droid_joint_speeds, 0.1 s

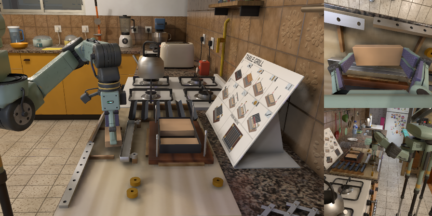R joints -57 111 66 132 -120 -93 -77, 532 -88 40, 2 0 -100, 6 100 0, 109. Torso joints 578. Base. Camera 481 -860 401, 25 91 -34, 97 -26 1

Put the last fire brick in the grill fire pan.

[0.22, 0.13, -0.11, -0.51, -0.10, -0.27, -0.58, 0.18, -0.002, 0.000, 0.000, 0.00]
